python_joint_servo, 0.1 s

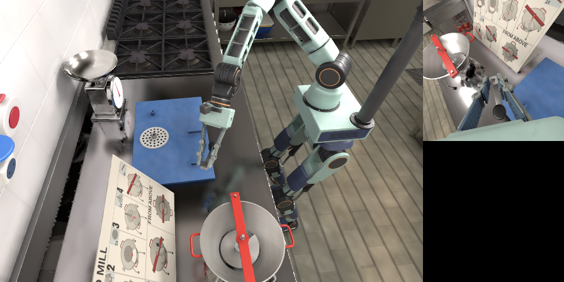R joints 40 49 75 113 130 -22 -6, 540 276 176, 31 59 -75, 88 -47 0, 21. Torso joints 400. Base. Camera 582 785 881, -8 -64 -77, -99 11 1
arm.servo_j([0.692, 0.861, 1.304, 1.979, 2.268, -0.390, -0.109])
arm.gripper.move(0.021)
torso.move(0.400)
base.move(0.000, 0.000, 0.000)

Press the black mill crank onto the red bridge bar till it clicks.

arm.servo_j([0.594, 0.890, 1.335, 1.928, 2.265, -0.437, -0.124])
arm.gripper.move(0.001)
